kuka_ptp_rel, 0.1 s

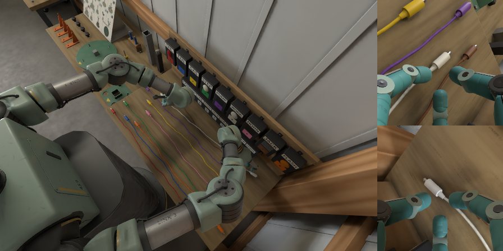R joints 85 23 -122 65 95 -95 -22, 624 -347 48, 15 -60 -78, -20 76 -62, 24, tips 0 -20 146, 17 10 146, -17 10 146. L joints 80 8 -113 63 111 -121 10, 576 199 51, 3 65 -76, 3 76 65, 24, tips 0 20 147, 17 -10 146, -17 -10 146. Torso joints 421. Base. Camera 298 -285 894, 28 30 -91, 76 -65 2

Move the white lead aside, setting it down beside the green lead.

R: PTP_REL {A1 -0.21, A2 -0.21, A3 0.15, A4 -0.89, A5 0.55, A6 -0.27, A7 0.20}
R: GRIP(23.7)
L: PTP_REL {A1 -0.21, A2 -0.10, A3 0.16, A4 -0.65, A5 0.08, A6 0.10, A7 -0.24}
L: GRIP(24.1)
